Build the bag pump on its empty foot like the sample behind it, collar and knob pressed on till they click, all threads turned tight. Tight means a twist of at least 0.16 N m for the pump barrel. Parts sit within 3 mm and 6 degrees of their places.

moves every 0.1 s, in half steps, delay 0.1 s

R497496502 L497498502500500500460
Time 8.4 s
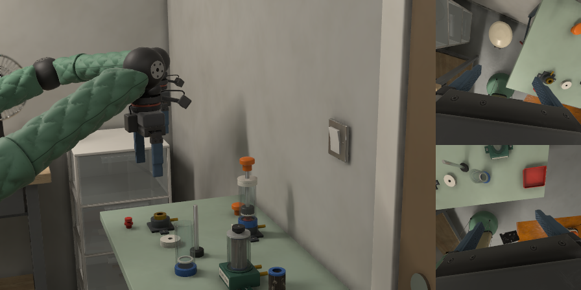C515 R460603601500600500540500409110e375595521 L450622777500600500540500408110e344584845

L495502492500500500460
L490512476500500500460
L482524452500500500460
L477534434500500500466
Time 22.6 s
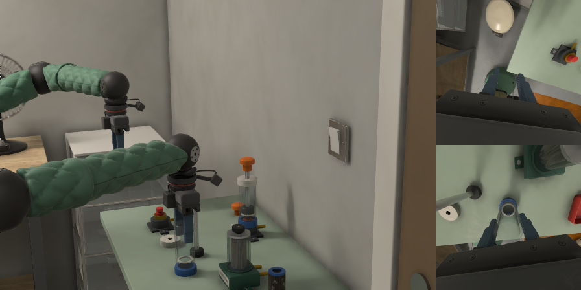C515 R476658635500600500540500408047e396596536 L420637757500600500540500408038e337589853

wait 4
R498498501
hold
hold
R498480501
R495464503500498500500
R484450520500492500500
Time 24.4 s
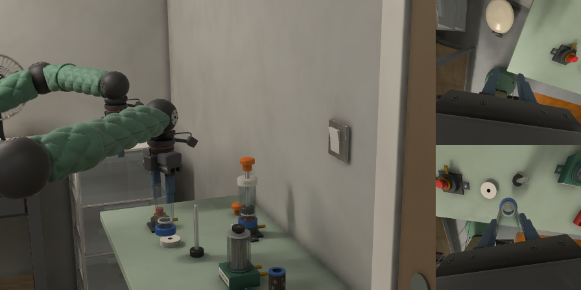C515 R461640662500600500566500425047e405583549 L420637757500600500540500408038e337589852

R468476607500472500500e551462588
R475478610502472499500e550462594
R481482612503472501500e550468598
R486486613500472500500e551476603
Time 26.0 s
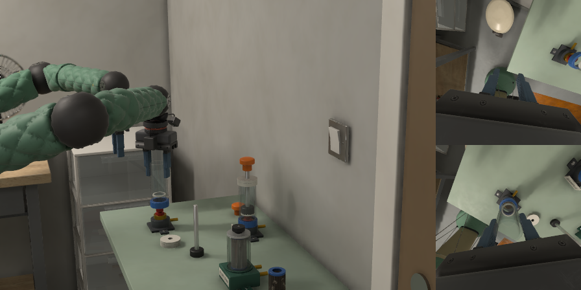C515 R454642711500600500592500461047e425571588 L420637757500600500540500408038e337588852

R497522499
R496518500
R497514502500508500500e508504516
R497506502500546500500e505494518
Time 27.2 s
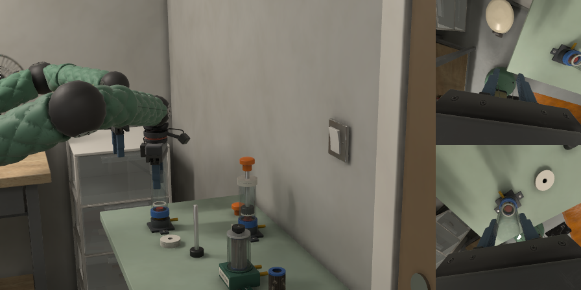C515 R454648711500600500483500401047e423565591 L420637757500600500540500408038e337588852

R498500501500616500500
R498500501500614500500e494470528
R497500499500612500500
R497500499500616500500e492468529
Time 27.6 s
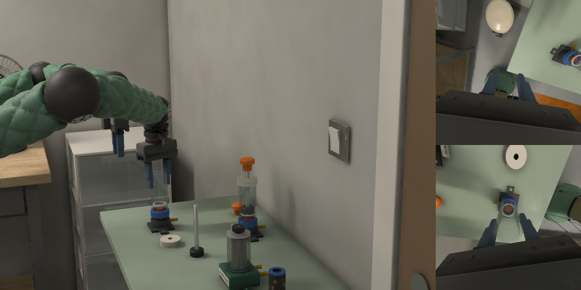C515 R454648711500600500416500445047e421558594 L420637757500600500540500408038e337588852

R497500499500614500500
R497500499500614500500e491466534
R497500499500612500500
R497500499500614500500e487462539
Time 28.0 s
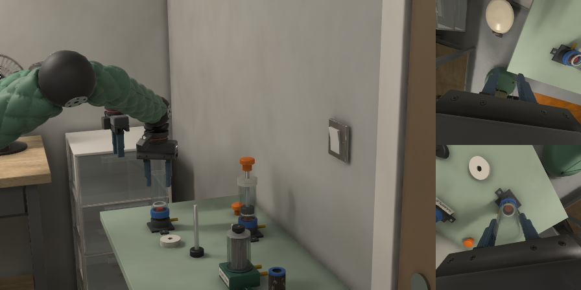C515 R455648711500600500403500525047e417549597 L420637757500600500540500408038e337588852

R497498499500614500500
R496498498500616500500e484458546
R494498499500612500500
R494498499500614500500
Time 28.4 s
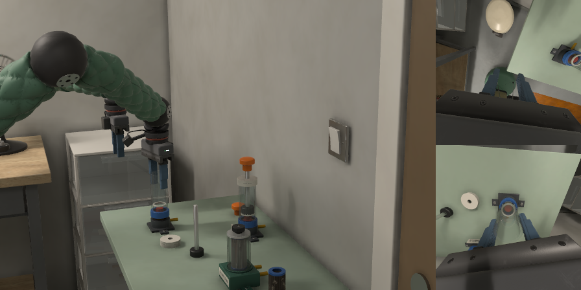C515 R455648711500600500453500588047e412540603 L420637757500600500540500408038e337588852

R494498499500614500500
R494498499500616500500e496484535
R494498499500614500500e510504520
R494498499500614500500e515514512
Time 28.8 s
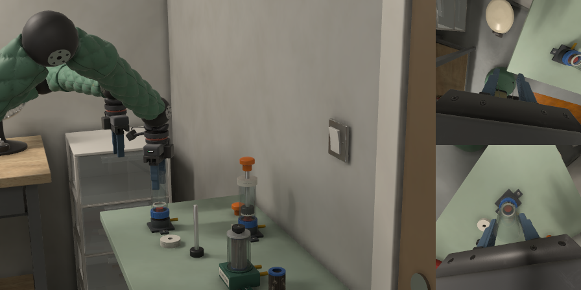C515 R455648711500600500533500594047e407531610 L420637757500600500540500408038e337588852

R496498500500616500500e513512513
R496498500500616500500e513514513
R494498502500604500500e515512512
R494498502500568500500
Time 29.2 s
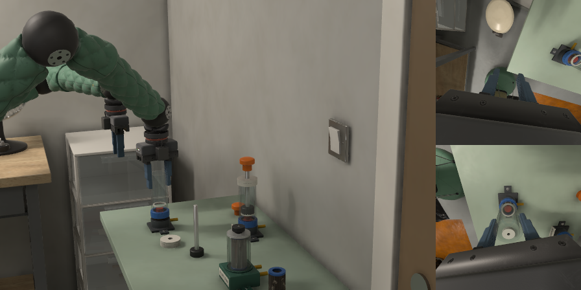C515 R455649711500600500592500539047e407531610 L420637757500600500540500408038e337588852

hold
hold
hold
R496498500500500500510
hold
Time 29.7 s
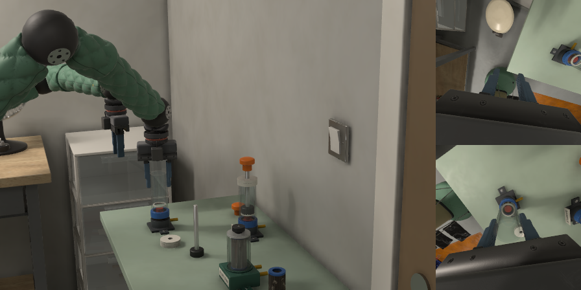C515 R454649711500600500600500510047e407531610 L420637757500600500540500408038e337588852

hold
hold
R498496501500476500500
R497498502500436500500e547568466
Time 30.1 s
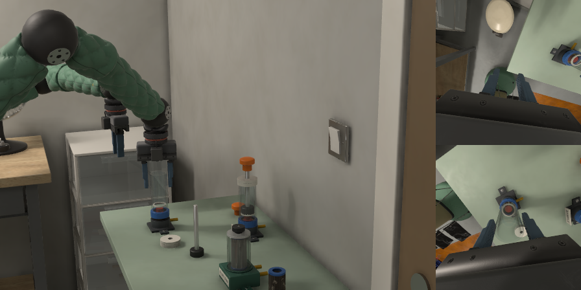C515 R454649711500600500600500510057e407531610 L420637757500600500540500408038e337588852

R496498500500406500500e571618436
R500498496500396500500
R502498496500392500500
R497496502500392500500
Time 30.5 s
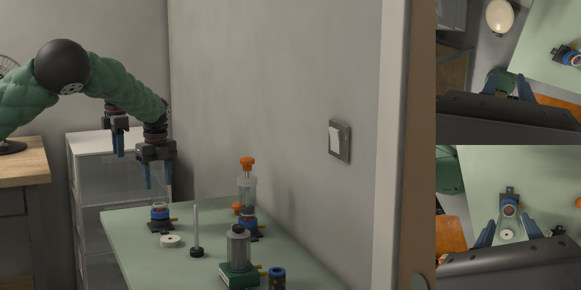C515 R454649711500600500577500564057e416547599 L420637757500600500540500408038e337588852

R495496503500390500500
R497496502500390500500
R497498499500394500500e522542498
R497498499500390500500
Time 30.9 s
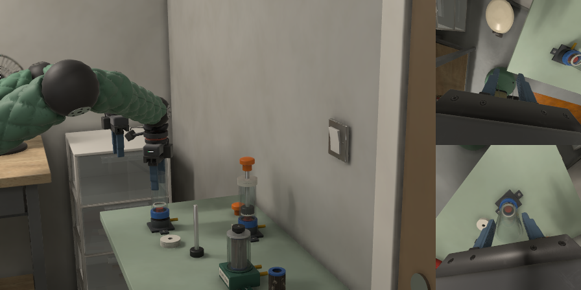C515 R454649711500600500510500599057e420556594 L420637757500600500540500408038e337588852

R497496502500390500500e519536504
R497498499500392500500
R497498502500390500500e518536503
R497496502500390500500
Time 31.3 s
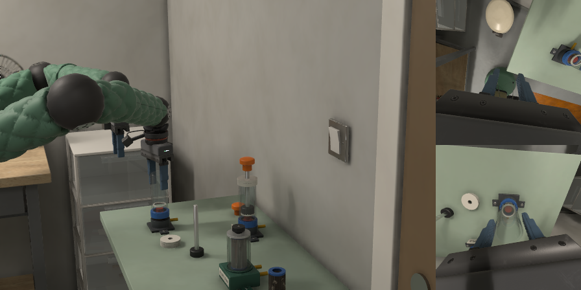C515 R454649711500600500437500577057e423563592 L420637757500600500540500408038e337588852

R497496502500390500500e517534504
R497498499500392500500
R497498499500390500500e515530505
R498498501500388500500
